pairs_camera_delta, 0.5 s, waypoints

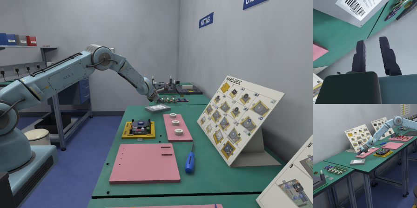R 26 -20 1187, 52 42 75, -36 -69 63, 24. Base. Camera 1219, 0 -96 -29

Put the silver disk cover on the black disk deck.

position x=+68 y=+24 z=+27 rotation rx=+1.8 ry=+2.2 rz=-3.8
